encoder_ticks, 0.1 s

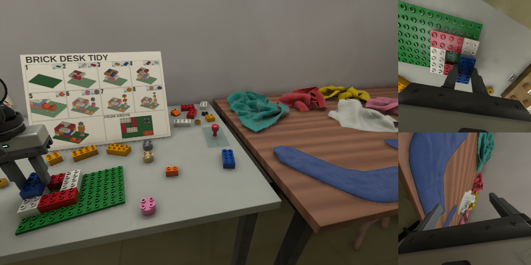R joints -5 47 47 130 -119 78 -111, 416 -441 134, 91 0 -42, 38 44 81, 110. L joints 114 70 -108 102 -81 93 -126, 420 362 45, 1 0 -100, -38 92 0, 30. Torso joints 217. Base. Head 0 30. Camera 130 0 335, 87 0 -50, 0 -100 0
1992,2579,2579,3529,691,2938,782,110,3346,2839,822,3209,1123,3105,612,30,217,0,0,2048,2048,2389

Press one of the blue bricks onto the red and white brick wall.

1992,2578,2579,3529,690,2938,782,110,3344,2836,821,3204,1126,3107,617,50,217,0,0,2048,2047,2389
